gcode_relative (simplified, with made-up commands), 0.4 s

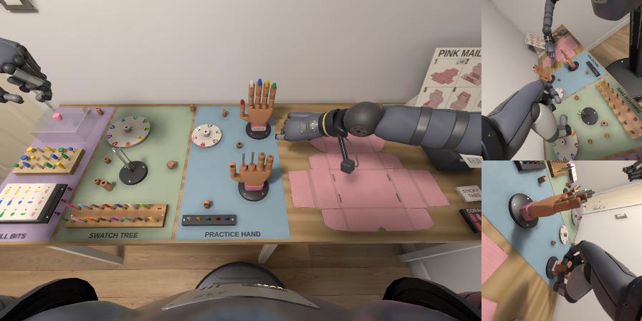R 527 -153 119, 58 1 -82, -2 100 0, 5, tips 18 32 106, 18 61 108, 7 44 67, -10 41 59, -22 40 54. L 440 409 323, 0 0 -100, -9 100 0, 14, tips 17 -26 106, 17 -68 108, 7 -44 74, -10 -40 66, -21 -39 60. Base. Head 0 56. Camera 121 0 590, 56 0 -83, 0 -100 0

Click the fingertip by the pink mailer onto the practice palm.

T1 G91 G1 X-12.1 Y21.0 Z22.1 A-0.1 B0.2 C22.8 S2.1
T2 G91 G1 X0.0 Y0.0 Z0.0 A0.0 B0.0 C0.0 S14.5
